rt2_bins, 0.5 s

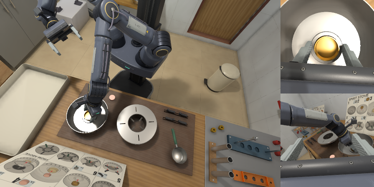R 412 -120 288, 28 96 -7, 91 -29 -29, 110. L 575 82 37, 35 -15 -93, -41 -91 -1, 67. Base. Camera 687 372 759, -47 -16 -87, -53 84 13

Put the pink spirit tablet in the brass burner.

0 128 151 105 92 135 126 90 113 152 166 127 128 126 59 128 128 128
